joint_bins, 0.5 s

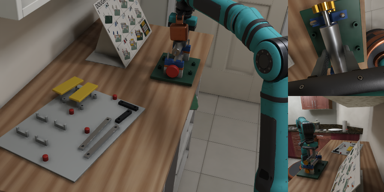R joints 37 11 81 0 87 -140, 634 -430 126, 1 0 -100, -98 -22 -1, 33. Camera 91 934 807, 38 -74 -55, -87 -49 6

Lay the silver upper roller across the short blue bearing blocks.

128 128 133 128 123 128 1
